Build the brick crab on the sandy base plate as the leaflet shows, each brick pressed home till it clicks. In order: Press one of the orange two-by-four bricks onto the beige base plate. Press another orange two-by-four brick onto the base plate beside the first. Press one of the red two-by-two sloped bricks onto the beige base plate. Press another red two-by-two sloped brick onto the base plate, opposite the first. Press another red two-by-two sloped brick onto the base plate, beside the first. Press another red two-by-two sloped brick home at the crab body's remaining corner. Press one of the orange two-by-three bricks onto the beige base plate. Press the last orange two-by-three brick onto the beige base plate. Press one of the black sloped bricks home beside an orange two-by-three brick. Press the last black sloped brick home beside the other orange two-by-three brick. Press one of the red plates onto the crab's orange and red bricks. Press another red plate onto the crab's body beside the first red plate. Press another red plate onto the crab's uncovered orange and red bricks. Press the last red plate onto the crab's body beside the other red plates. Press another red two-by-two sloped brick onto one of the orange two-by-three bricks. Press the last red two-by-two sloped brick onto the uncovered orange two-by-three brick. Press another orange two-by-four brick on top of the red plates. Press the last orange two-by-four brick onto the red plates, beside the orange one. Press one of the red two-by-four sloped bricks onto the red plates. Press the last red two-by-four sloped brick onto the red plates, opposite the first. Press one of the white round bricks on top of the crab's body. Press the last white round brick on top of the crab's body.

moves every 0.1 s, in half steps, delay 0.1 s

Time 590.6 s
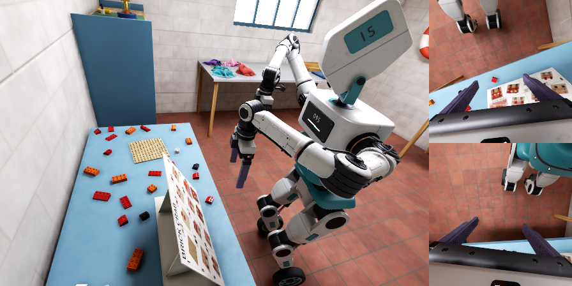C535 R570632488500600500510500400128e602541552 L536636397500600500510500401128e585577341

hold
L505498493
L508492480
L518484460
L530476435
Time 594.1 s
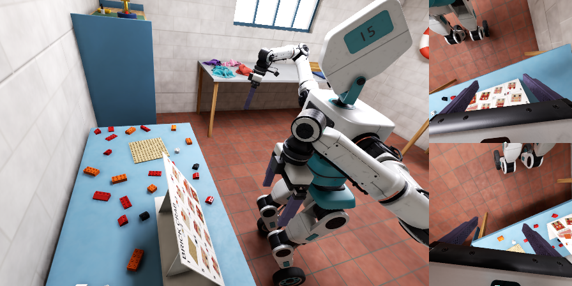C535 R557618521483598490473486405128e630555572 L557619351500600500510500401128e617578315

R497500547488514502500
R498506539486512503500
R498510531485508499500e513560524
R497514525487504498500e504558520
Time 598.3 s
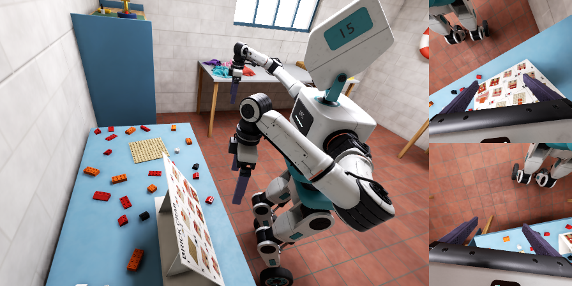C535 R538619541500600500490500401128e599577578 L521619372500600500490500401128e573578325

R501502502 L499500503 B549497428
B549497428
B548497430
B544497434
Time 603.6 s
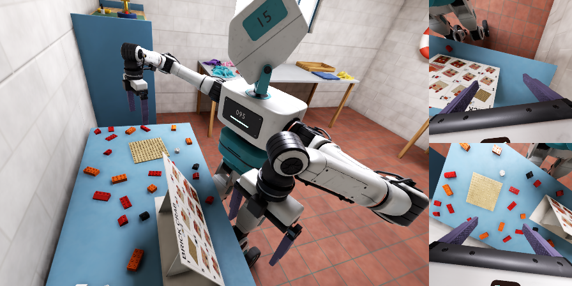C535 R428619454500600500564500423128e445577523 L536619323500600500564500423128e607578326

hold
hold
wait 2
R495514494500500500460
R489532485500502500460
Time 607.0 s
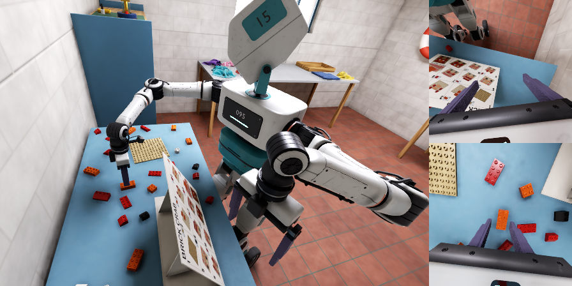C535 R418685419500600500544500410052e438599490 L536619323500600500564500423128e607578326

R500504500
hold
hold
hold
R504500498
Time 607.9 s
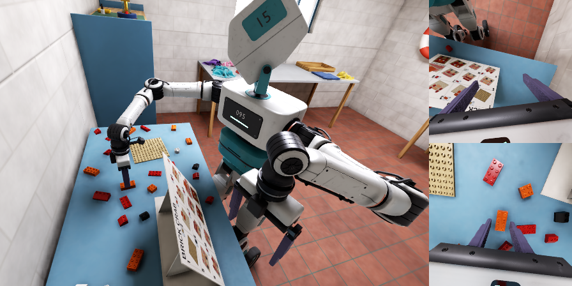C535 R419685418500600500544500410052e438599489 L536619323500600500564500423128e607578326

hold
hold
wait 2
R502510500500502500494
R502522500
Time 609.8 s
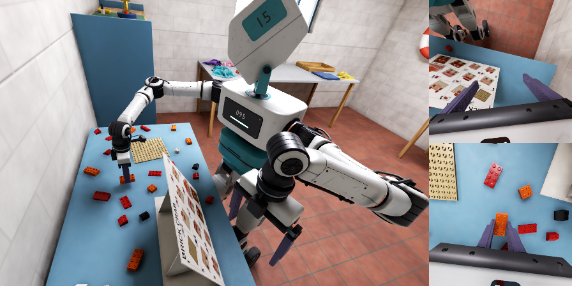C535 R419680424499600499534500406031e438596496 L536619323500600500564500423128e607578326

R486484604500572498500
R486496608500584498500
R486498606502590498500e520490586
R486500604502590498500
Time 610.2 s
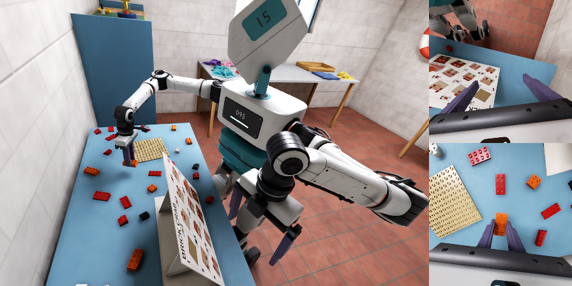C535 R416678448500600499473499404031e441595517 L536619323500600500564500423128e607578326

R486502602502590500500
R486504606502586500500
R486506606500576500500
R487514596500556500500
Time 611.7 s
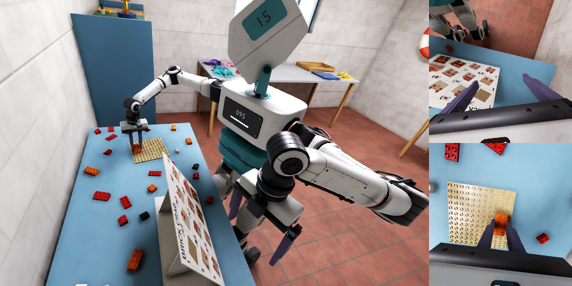C535 R411688483500600500411500454031e453597540 L536619323500600500564500423128e607578326

R496514500
R502508498
R506502495
R506500499
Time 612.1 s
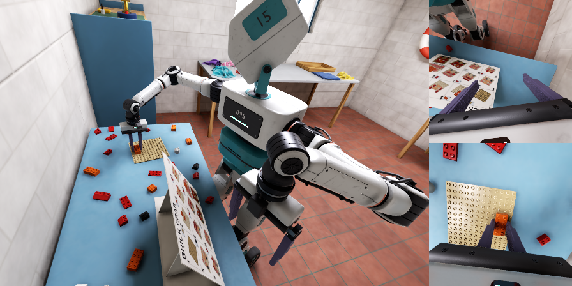C535 R411689483500600500411500454031e453597540 L536619323500600500564500423128e607578326

hold
R496502504
R490506505
R492516503
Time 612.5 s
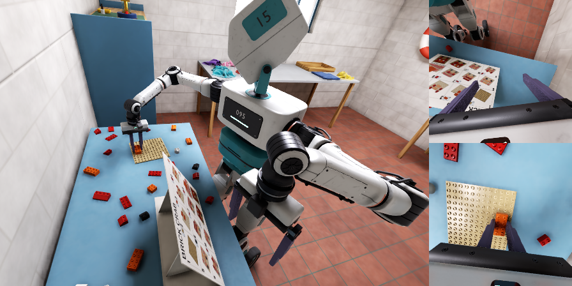C535 R411689483500600500411500454031e453597540 L536619323500600500564500423128e607578326

R500526500
R500528500
hold
hold
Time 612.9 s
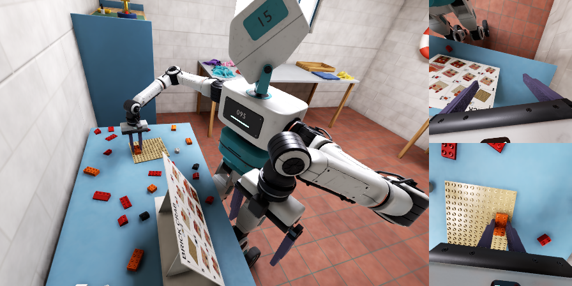C535 R410690483499600500411500454031e453597539 L537619323500600500564500423128e607578326

R500510500500500498505
R500502500500500498512
R500500500
hold
hold
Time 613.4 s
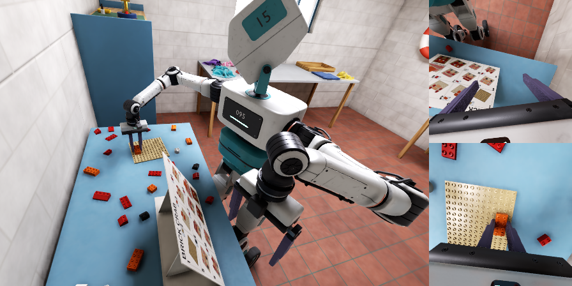C535 R410690483500600500411500454034e453597540 L536619323500600500564500423128e607578326

hold
hold
R500494500
R500476500
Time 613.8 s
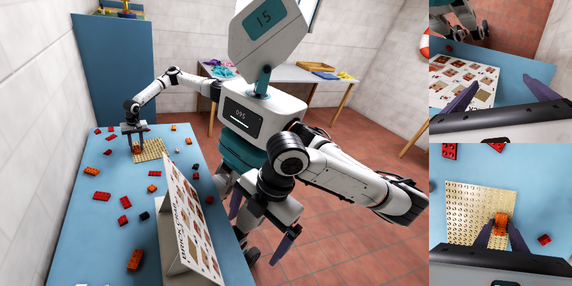C535 R410689483500600500411500454043e453597540 L536619323500600500564500423128e607578326

R497456506500502500518
R482452538500514500500
R465458572500528500500
R453474593500546500500
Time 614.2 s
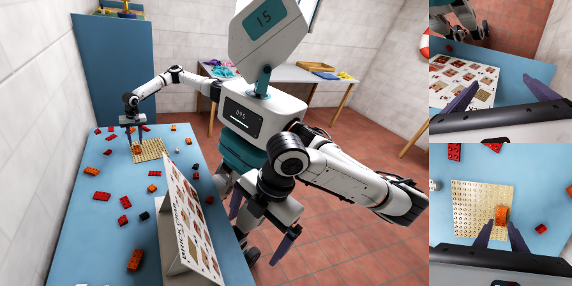C535 R406680491500600500407500464051e457595545 L536619323500600500564500423128e607578326

R447488601500560500500
R446496606500566500500
R446498604500566500500
R447502599502558500500
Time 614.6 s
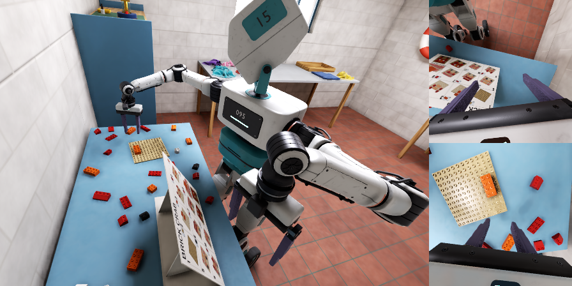C535 R394678514500600499401501512061e460595548 L536619323500600500564500423128e607578326

R452508591502544502500
R464522568502524502500
R476532544
R488530521
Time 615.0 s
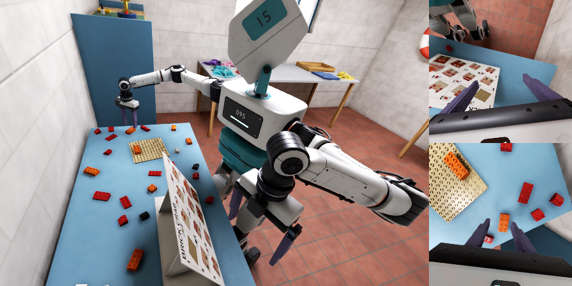C535 R386682530501600500406501533061e457596545 L536619323500600500564500423128e607578326

R495520507500500502500
hold
R500504500
hold
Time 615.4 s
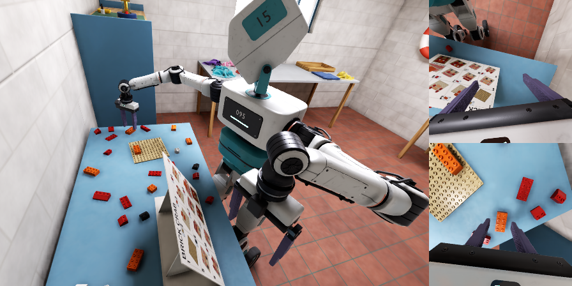C535 R386685531500600500406500533061e457597545 L536619323500600500564500423128e607578326

hold
hold
R500510502500500500486
R500520504
R500528502
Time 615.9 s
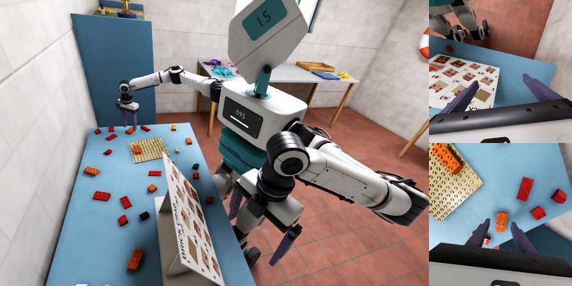C535 R386687531500600500406500533061e456597544 L536619323500600500564500423128e607578326

R498528500
R498518500
R500506500500498500460
R502500500500498500460
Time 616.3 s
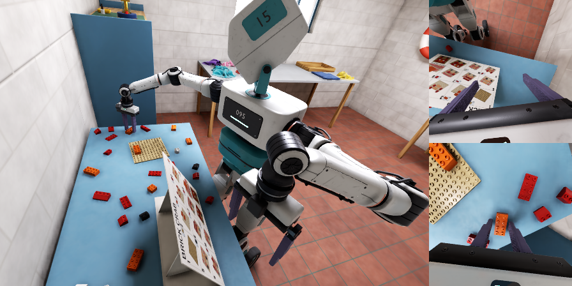C535 R385691531500600500406500533036e455598543 L536619323500600500564500423128e607578326

R500500500500500500490
R500500500500500500490
R500498500500500500490
R500482500
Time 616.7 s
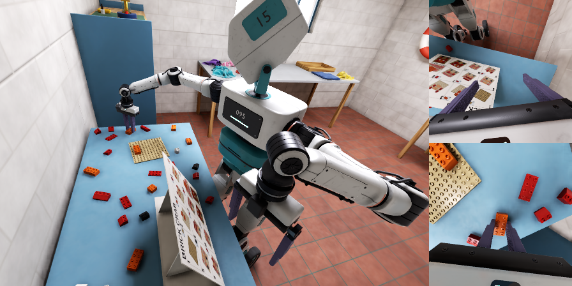C535 R386691531500600500405500532031e456598543 L536619323500600500564500423128e607578326

R502462498
R515446485500494500500
R531442469500486500500
R551460447500472500500
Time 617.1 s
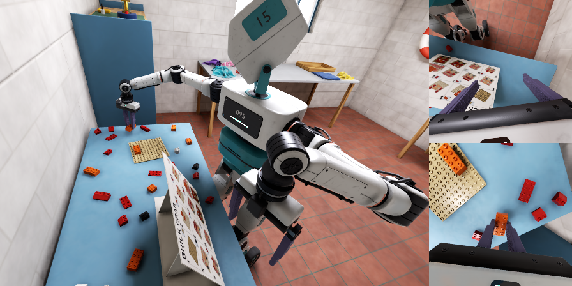C535 R389680528499600500404499527031e460596548 L536619323500600500564500423128e607578326

R568482431500458498500
R575494423500446498500
R577500420500440496500
R577502420500440496500
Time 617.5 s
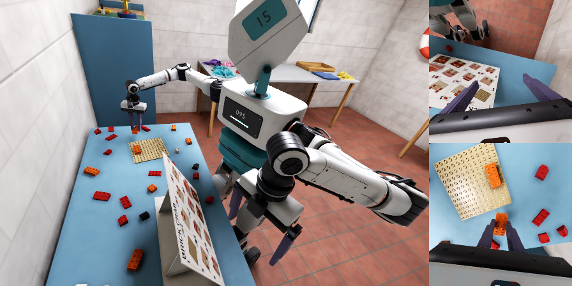C535 R405678511499600500401499489031e465594553 L536619323500600500564500423128e607578326

R577502420500444498500
R571506425500456498500
R564510434498468498500
R547516449498482498500
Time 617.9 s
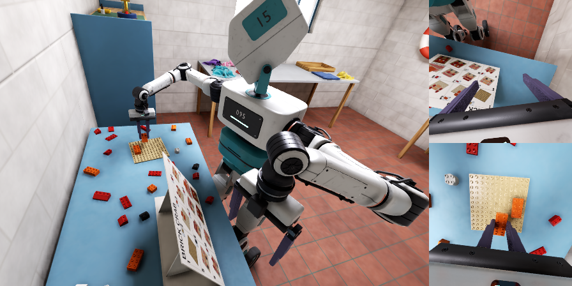C535 R420679495499600500410499455031e465594553 L536619323500600500564500423128e607578326

R531520467
R516518482
R506512495
hold
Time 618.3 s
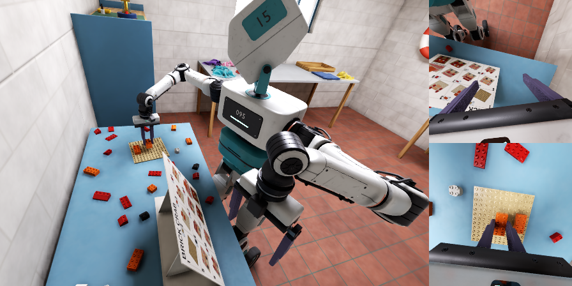C535 R425683490500600500412500453031e464595552 L536619323500600500564500423128e607578326

hold
hold
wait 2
R498522500
R498540500
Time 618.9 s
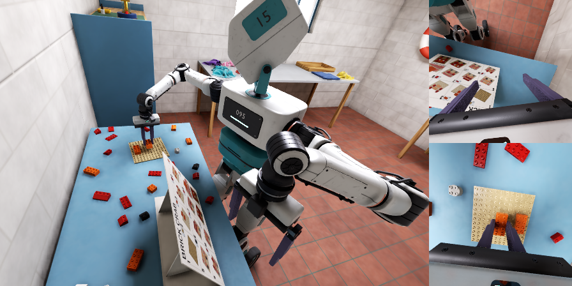C535 R425683490500600500411500453031e463595551 L536619323500600500564500423128e607578326

R500534500
R502518500
R500504502
R496502504
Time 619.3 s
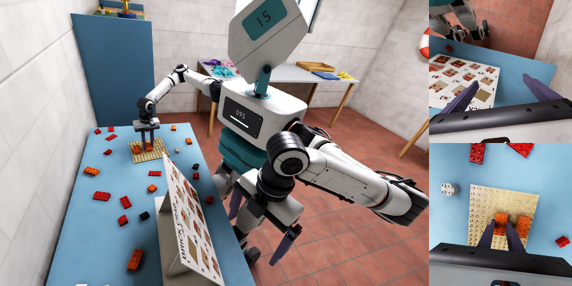C535 R425689491500600500412500453031e462596550 L536619323500600500564500423128e607578326

R494502503
R496500498
R504502496
R510506495
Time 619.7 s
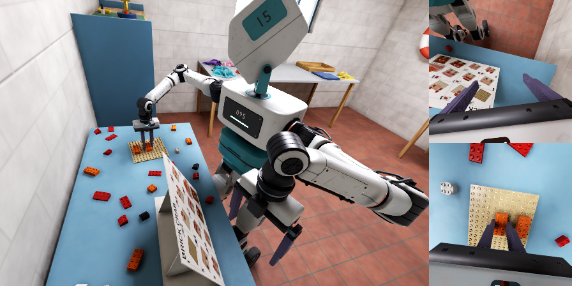C535 R424689491500600500411500453031e462596550 L536619323500600500564500423128e607578326

R508516499
R502526504
R500528504
hold
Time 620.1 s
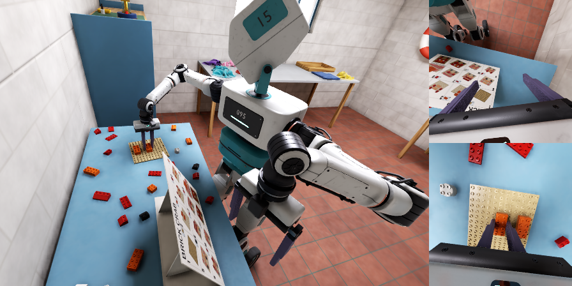C535 R424690490499600500411499454031e462596550 L537619323500600500564500423128e607578326

hold
R500512502500500500505
R500502500500500500512
R500500500
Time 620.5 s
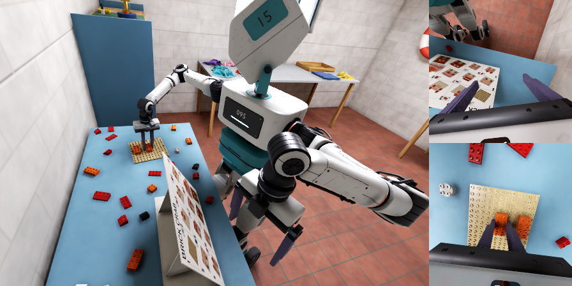C535 R424690490500600500411500454031e462596550 L536619323500600500564500423128e607578326

hold
hold
R500496500
R500484500
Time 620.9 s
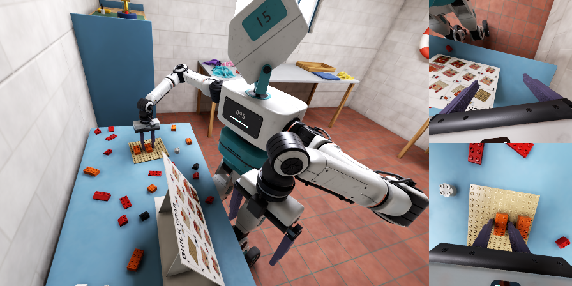C535 R424690490500600500411500454043e462596550 L536619323500600500564500423128e607578326

R500468500
R500454500
R500446500
R500456500
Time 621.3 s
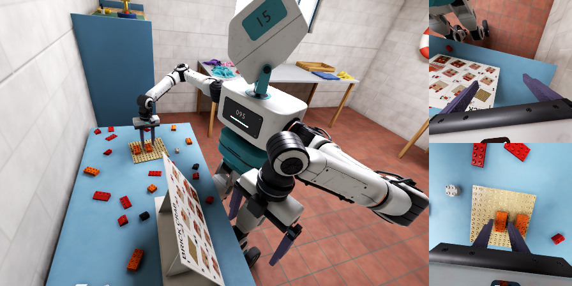C535 R424682490499600500411499453043e464594552 L536619323500600500564500423128e607578326

R500472500
R500488500
hold
R500500500
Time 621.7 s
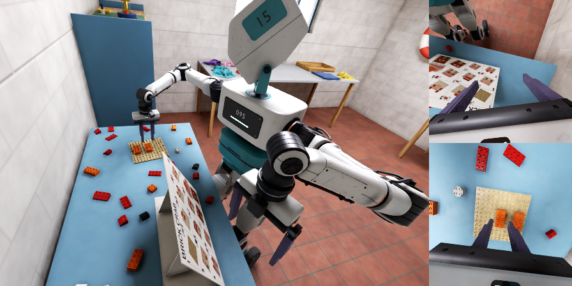C535 R424676490500600500411499454043e465594552 L536619323500600500564500423128e607578326

hold
B500500501
B498500511
B495500528
R502500498 L504500500 B493500542
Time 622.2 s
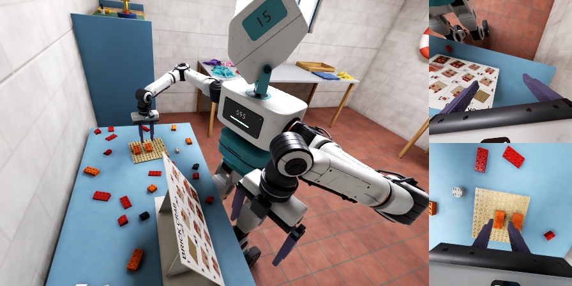C535 R424676485500600500413500450043e461594549 L542619323500600500567500426128e613578329

B493500546
B494500538
B497500521
hold
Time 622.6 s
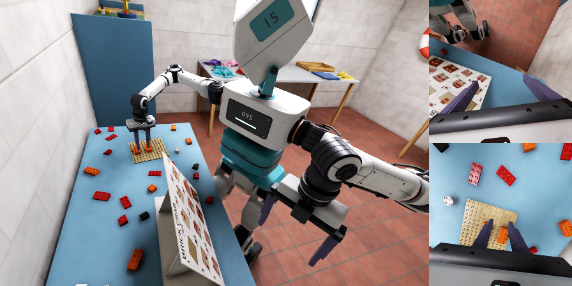C535 R424676471500600500419500441043e453594538 L560619323500600500575500434128e629578337

R498500502 L496500500
R500500502
hold
hold
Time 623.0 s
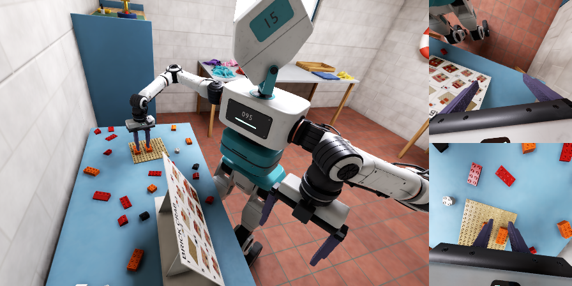C535 R423676471500600500419499441043e454594539 L559619322500600500575500433128e628578336

hold
R501500484500504500510
R502500464500510500500
R504500432500522500500
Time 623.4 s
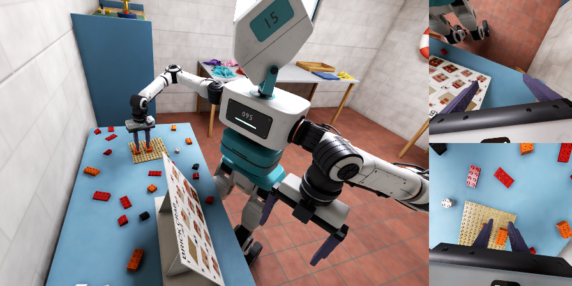C535 R424676467500600500417500444043e451595536 L559619323500600500575500433128e628578336

R505502406500536500500
R508502390500548500500
R508500384500556500500
R508500382500562500500
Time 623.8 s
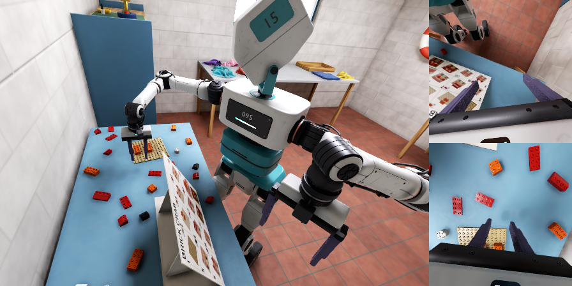C535 R425676444500600500403500476053e441600517 L559619322500600500575500433128e628578336

R509502380500568502500
R509502380500570502500e478510389
R509500380498570502500
R508500382498568502500
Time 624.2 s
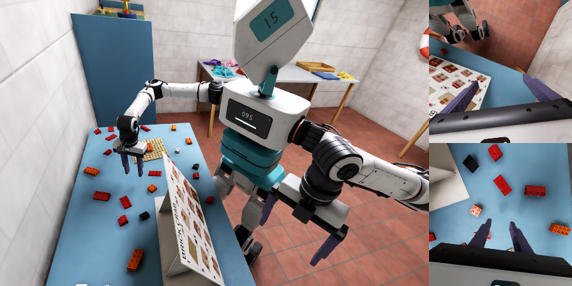C535 R427677417500600501404500528053e436603491 L559619322500600500575500433128e628578336

R506500382498566500500
R506502382498562500500
R508502382498556502500
R508506388498544502500
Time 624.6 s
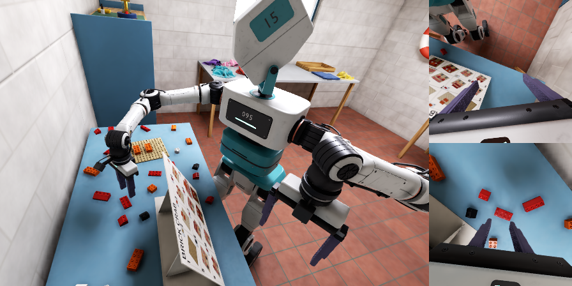C535 R429677391501600501428500569053e439605465 L559619322500600500575500433128e628578336

R505512400498532502500
R502526426498518502500
R499534450
R497530476
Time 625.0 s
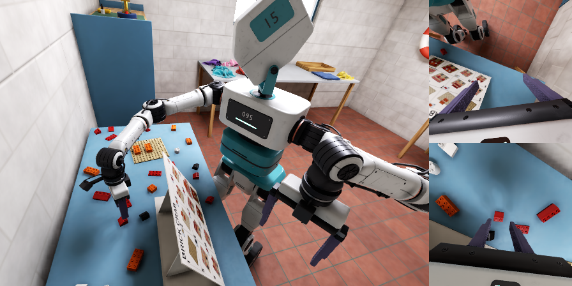C535 R431681375501600501440500580053e447606449 L559619322500600500575500433128e628578336

R498520494
R498510500500500502500
R498504500
hold
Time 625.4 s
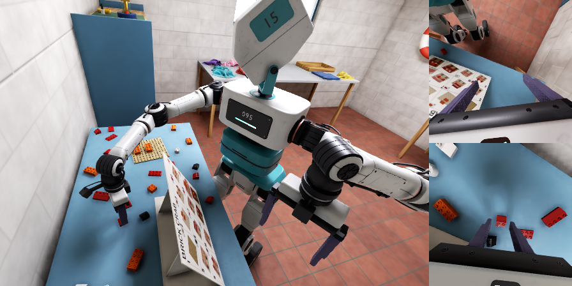C535 R430685373500600501440499580053e450608444 L559619322500600500575500433128e628578336

hold
R498512502498500500494
R498522504
R500528504
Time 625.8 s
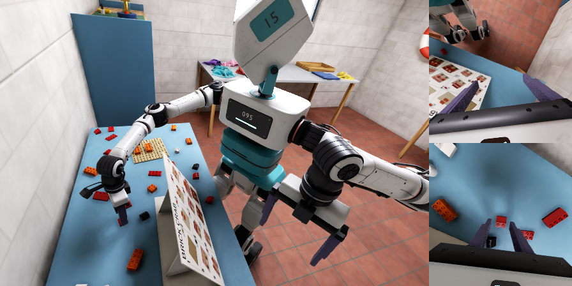C535 R430687373500600500440500580051e450610445 L559619322500600500575500433128e628578336

R500528502
R500518500
R500506498500500500460
R500502500500500500460
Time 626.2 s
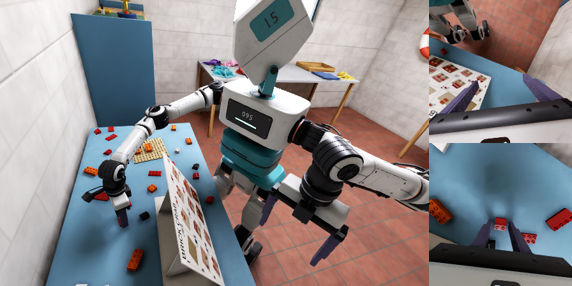C535 R430691373500600500440500580031e451611445 L559619322500600500575500433128e628578336

R500500500500500500469
hold
R500498500
R500480500
R500458502
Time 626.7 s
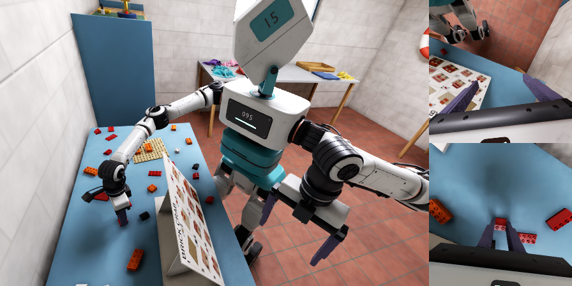C535 R430690373500600500439500580031e450611445 L559619322500600500575500433128e628578336

R497440518500496500500
R496436540500488500500
R490454572500476498500
R487478597502466498500
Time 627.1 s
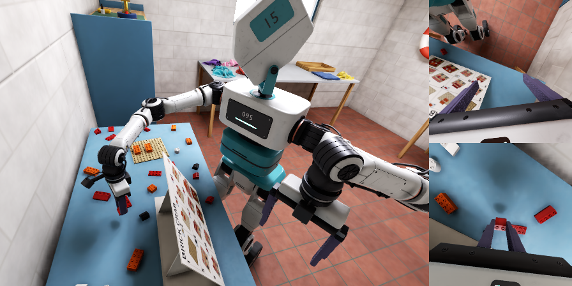C535 R429677382499600499432500573031e443605457 L559619322500600500575500433128e628578336

R486494611502456498500
R488500616502446498500
R486502617502440498500
R486502617502438498500
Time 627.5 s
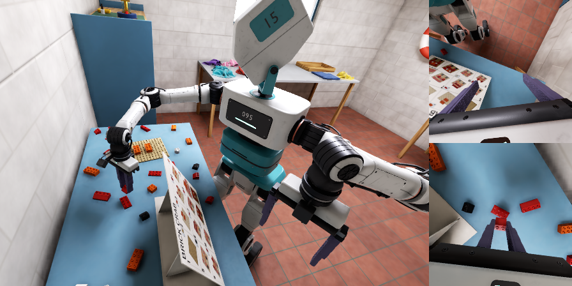C535 R426676407499600499409499541031e436604482 L559619322500600500575500433128e628578336

R486502617502436498500
R486502615502436498500
R486502615502438498500
R486502615502440498500
